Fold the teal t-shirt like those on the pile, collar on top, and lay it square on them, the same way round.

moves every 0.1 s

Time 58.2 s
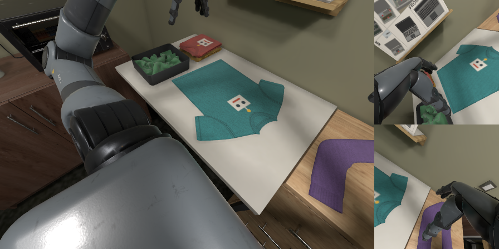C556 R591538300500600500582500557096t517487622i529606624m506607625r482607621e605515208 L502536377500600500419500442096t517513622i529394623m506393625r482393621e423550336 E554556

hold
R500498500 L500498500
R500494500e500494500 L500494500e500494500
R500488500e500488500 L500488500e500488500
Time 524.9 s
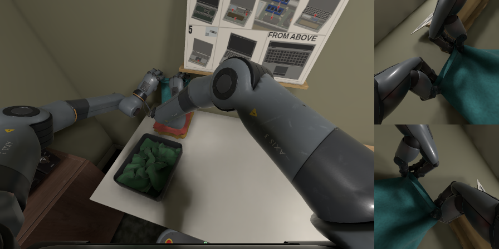C549 R495588401539516591466411530000t516535623i524552625m506551626r487547621e525534306 L467588412534516593455589501002t512466623i524449625m506448627r487452621e407558302 E500549

R495498502502499500500 L494498502501499499500e502498502
R494498502502499500500 L494498502502499499500e502498501
R494497502502498499500e494502497 L493497502
R494496502e493502498 L494497502502499500500
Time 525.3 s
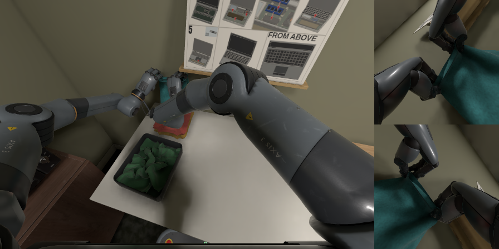C549 R493587402538514591466410528000t516535623i524552625m506551626r487547621e523536306 L465587413533513594456590502002t512466623i524449625m506448627r487452621e408557303 E500549

R495495502502499499500e495502498 L494496502502498499500
R495495502502499499500e495501497 L495495502502498499500
R496496502 L496495502
R497495502501499500500 L497495502501499500500
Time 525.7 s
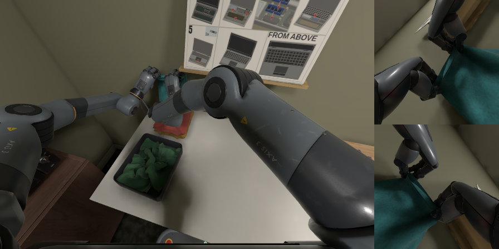C549 R490585403536511593464410525000t516535623i524552625m506551626r487547621e521536305 L463585415531511595457590504002t512466623i524449625m506448627r487452621e408557303 E500549

R498496501501499500500 L497496502501499500500
R499496501501499499500 L498497502
L499498501501500500500
hold
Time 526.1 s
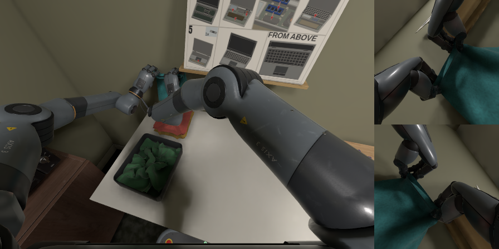C549 R490584404535510593463410523000t516535623i524552625m506551626r487547621e521536305 L462583415530510595457590504002t512466623i524449625m506448627r487452621e408557303 E500549

hold
hold
hold
hold
hold
hold
L500500499
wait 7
L501500500
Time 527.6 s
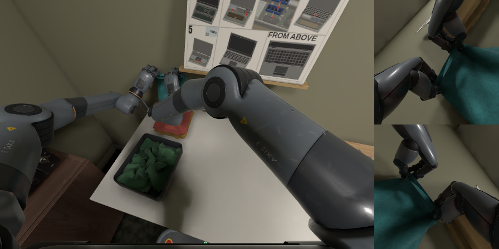C549 R490584404535510593463410523000t516535623i524552625m506551626r487547621e521536305 L462584415530509595457590505002t512466623i524449625m506448627r487452621e408557303 E500549

R502501500 L503501501
R503502500 L504502501
R505503501 L505503501
R506503501500499500500 L505503501500499500500
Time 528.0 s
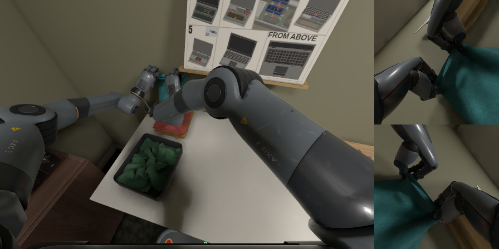C549 R491585404535510593463410523000t516535623i524552625m506551626r487547621e521537305 L464585416530509595457590505002t512466623i524449625m506448627r487452621e409558303 E500549

R506503501 L506503500
R507502500 L506503499
R507502500 L507502499
R507502500e499500500 L507502500
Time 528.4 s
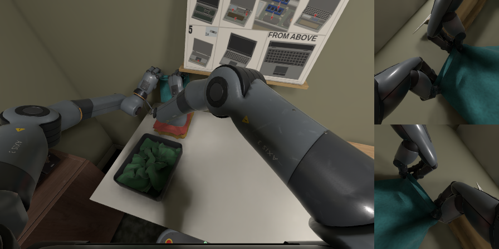C549 R494586404534510593463410523000t516535623i524552625m506551626r487547621e522536306 L466586416529509595457590504002t512466623i524449625m506448627r487452621e410559304 E500549

R506503499500499500500 L507502499
R505502498 L506502499500499500500
R506501499 L505501499
R505501499 L504500499
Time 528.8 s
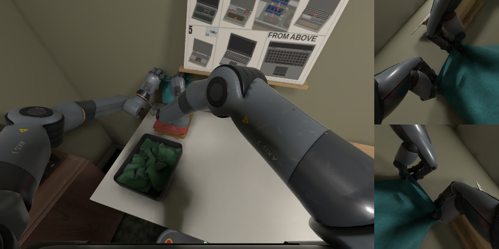C549 R496587404533510594463410523000t516535623i524552625m506551626r487547621e522536306 L469587416528510596457590503002t512466623i524449625m506448627r487452621e411560304 E500549

R503501499 L503500499
hold
hold
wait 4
R501501500 L500501499
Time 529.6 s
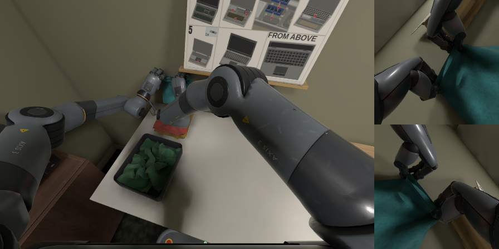C549 R497587404534510594463410523000t516535623i524552625m506551626r487547621e523536306 L469587415528510596457590503002t512466623i524449625m506448627r487452621e411561304 E500549

R501502500 L500502499
R500502500 L500503500
R500502500 L500502500
R500503500 L500502499499500500500
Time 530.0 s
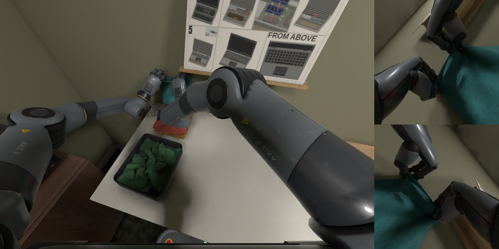C549 R497589404534510594463410523000t516535623i524552625m506551626r487547621e523537306 L469588415528510595457590503002t512466623i524449625m506448627r487452621e412561304 E500549

R501502499499500501500 L500503499
R501502499 L500503499499500501500
R501502500499500500500 L500503499499500501500
R500503500498499500500 L500502499498500501500
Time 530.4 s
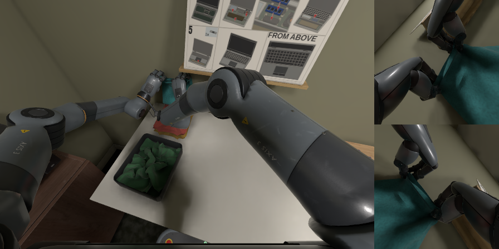C549 R497590404533512593464410525000t516535623i524552625m506551626r487547621e523537306 L469590415528512595456590502002t512466623i524449625m506448627r487452621e411561304 E500549

R500503499 L500503499
R500502498498500501500 L500502497498500500500
R500503496498500501500 L499503495498500501500
R499502495497500501500 L498502494498500501500
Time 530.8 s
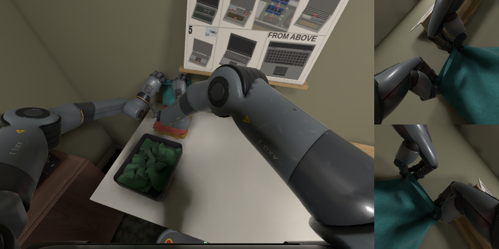C549 R497591403533516593465411527000t516535623i524552625m506551626r487547621e523536306 L469591414528515595455589499002t512466623i524449625m506448627r487452621e410560303 E500549

R499502493497500501500 L498502493497500501500
R499501492497500501500 L498502492496500501500
R498502491496500501500 L498502490496500501500
R498502490496500501500 L497502489496500502500
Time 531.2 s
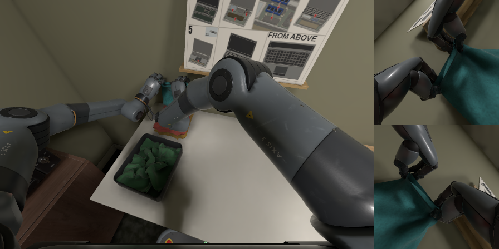C549 R496592400532521592466411532000t516535623i524552625m506551626r487547621e523533305 L468592410527520594454589494002t512466623i524449625m506448627r487452621e406558301 E500549

R497503490496499501500 L497502489496500502500
R497503491495499501500 L497503490496500501500
R498503491495500501500 L497504490495500501500
R498504490495500501500 L497504490495500502500
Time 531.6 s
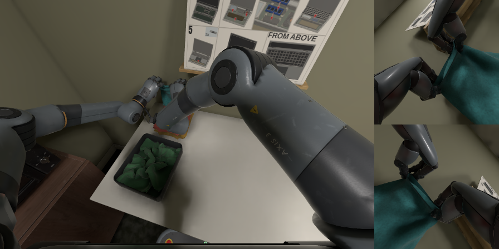C549 R495594395531528591468413538000t516535623i524552625m506551626r487547621e523529305 L467594405526528592452587487002t512466623i524449625m506448627r487452621e401556298 E500549

R498505490495500502500 L497504490495500502500
R498505491494500502500 L497505489494500502500
R498506491494500502500 L498506489494500502500
R499506491494500502500 L497506490494500502500
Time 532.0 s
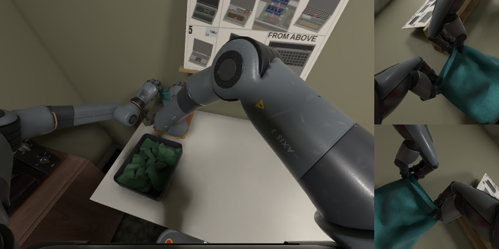C549 R494596391530536588470416544000t516535623i524552625m506551626r487547621e524526305 L466596401525535590450584481002t512466623i524449625m506448627r487452621e397553295 E500549

R499507490493500502500 L497507489494500502500
R498507490493500501500 L497506489494500502500
R497507490494499501500 L498507490493500502500
R498506491494499502500 L498506490493500502500
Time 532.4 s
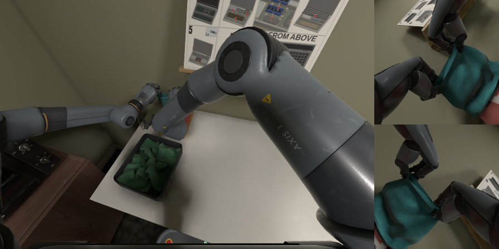C549 R493600387529545585472420552000t516535623i524552625m506551626r487547621e525523304 L464600397524545586448581473002t512467623i524449625m506448627r487452621e393551292 E500549

R499506492494500502500e507496502 L498506491494499502500
R499507492494500502500 L498507491494499502500
R499507493494500502500t506537482 L498507491494500502500
R498507493494499502500 L498507492495500502500
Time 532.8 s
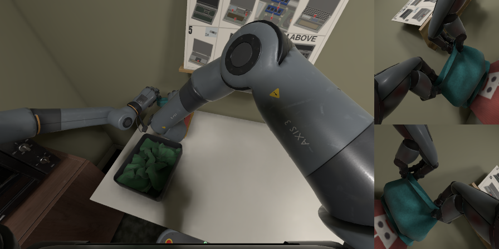C549 R492604383527554580474424560000t516535624i524551625m506551626r487547621e527522305 L463604392521554581445576464002t512467623i524449625m506448627r487452621e391549290 E500549

R498507493494499501500 L498507492495500501500e497494497
R499507493495500501500 L498507492494500501500
R499507494495500501500 L498506493494500502500
R499506495495499502500 L499506493495499502500
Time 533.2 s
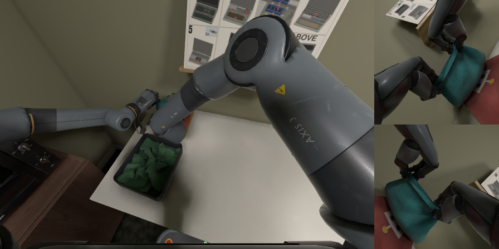C549 R491607380525561575475429566000t516535624i524551625m506551626r487547621e529521305 L462607389520561577444571458002t512467623i524449625m506448627r487452621e390547289 E500549

R499506495495499502500 L498506494495499501500
R500506495495500501500 L498506494495500501500
R500506495496500501500 L499505495496500501500
R499503497497500500500 L500503497498500501500
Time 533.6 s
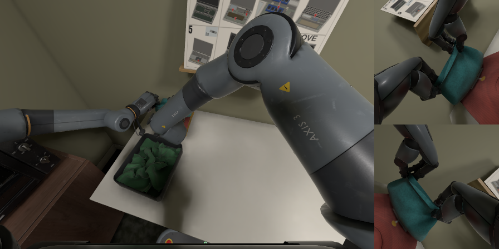C549 R491609378523565572476432570000t516535624i524551625m506551626r487547621e530520305 L462609387519565573443568454002t512467623i524449625m506448627r487452621e389546287 E500549

hold
R500499500500500500500
hold
R501500500
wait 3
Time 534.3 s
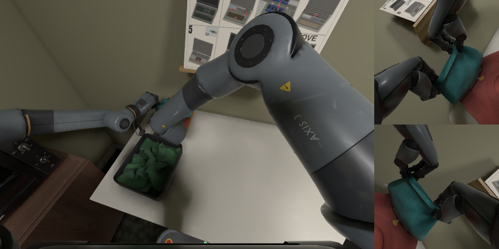C549 R490609378523566571476433570000t516535624i524551625m506551626r487547621e530520305 L462609387518566573443567453002t512467623i524449625m506448627r487452621e389546287 E500549

R500501498499500500500 L500501498499500500500
R500503497497500501500 L499503497497500501500
R500504497497500501500 L499504496496500501500
R501505496497499501500 L500503495497500501500
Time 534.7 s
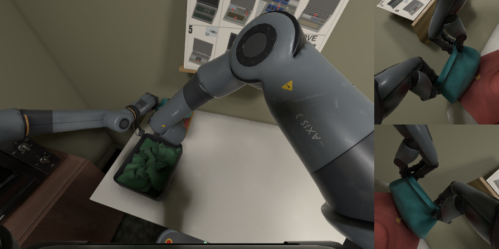C549 R490611377522569569477435572000t516535624i524551625m506551626r487547621e531520305 L462611385518569570442565451002t512467623i524449625m506448627r487452621e388546287 E500549

R501506495496499501500 L500504495496500501500
R500506495495500501500 L500504495495500502500
R500506495495500501500 L500504495495499502500
R501506495495500501500 L500505494495499501500
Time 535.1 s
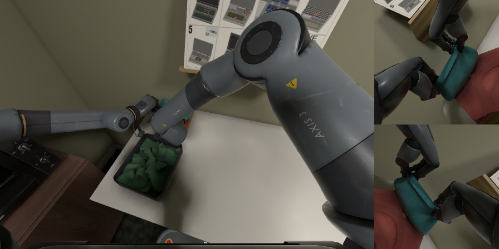C549 R490613375521573565478439576000t516535624i524551625m506551626r487547621e533519306 L461613383516573566441561446002t512467623i524449625m506448627r487452621e388545286 E500549

R501507495494500502500 L500506494495500501500
R500508495494500502500 L500506494494500502500
R500508494494499501500 L500506494494500502500
R500508494494499501500 L500507494494500502500
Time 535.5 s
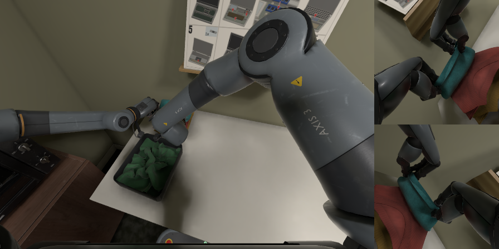C549 R490617372519580557478446582000t516535624i524551625m506551626r487547621e535519306 L461616380514580559440554441002t512467623i524449625m506448626r487452621e387544286 E500549

R500508494493500502500 L500507494494500502500
R501508494493500502500 L500507494493500502500
R501508494493500502500 L500507494493500502500
R501509494493500502500 L500507494493500502500
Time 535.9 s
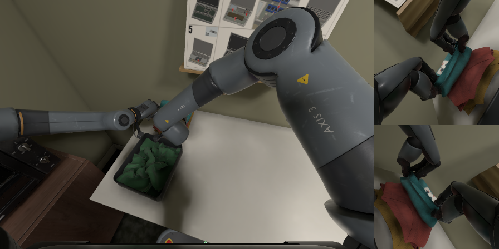C549 R490621369516586549480454587000t516535624i524551625m506551626r487547621e537519307 L461620378511585551439546436002t512467623i524449625m506449626r487452621e388543286 E500549

R501509495493500502500 L501507494493500502500
R500508495493500502500 L501507494493500502500
R500508495494500501500 L500507494493501502500
R501508495494500501500 L500507495494501502500
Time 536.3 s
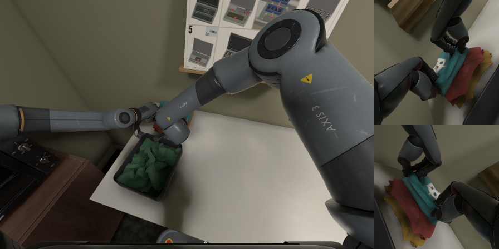C549 R490625366514590540481462591000t516535624i524551625m506551626r487547621e539520308 L461623375509590542437538432002t512467623i524449625m506449626r487452621e389541287 E500549

R500507496494500502500 L499507496494500502500
R500507497494500502500 L500506496494500502500
R501507497494500502500 L500507497494500502500
R501507498494499501500 L500507497494500502500
